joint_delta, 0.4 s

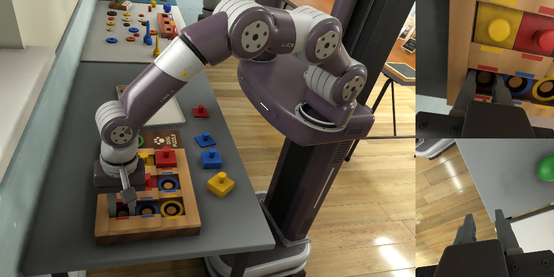R joints 74 4 34 115 1 27 -146, 141 -466 121, 0 1 -100, 95 -32 0, 33. L joints 7 49 21 63 0 46 -104, 560 248 52, 0 0 -100, -99 11 0, 28. Torso joints 639. Base. Camera 588 718 603, -32 -73 -60, -94 31 12

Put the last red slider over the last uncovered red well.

R500500500500500500499500 L468392511580500522531512 B500500500
